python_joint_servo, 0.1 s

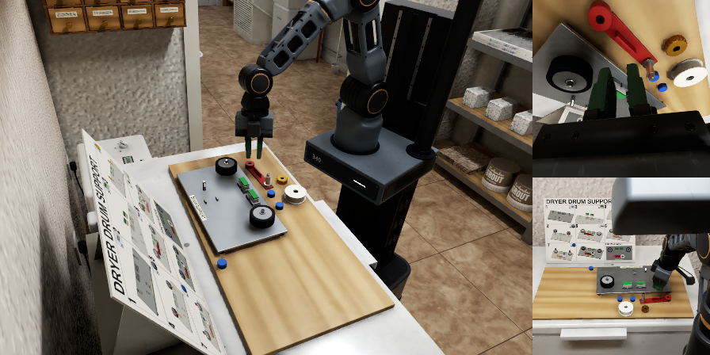R joints 12 12 120 14 45 -68, 447 -51 88, 10 15 -98, -72 69 3, 16. Torso joints 458. Camera 1056 629 657, -57 -58 -58, -74 67 6
arm.servo_j([0.214, 0.214, 2.087, 0.244, 0.787, -1.185])
arm.gripper.move(0.016)
torso.move(0.458)

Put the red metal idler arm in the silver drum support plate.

arm.servo_j([0.177, 0.214, 2.086, 0.144, 0.802, -1.299])
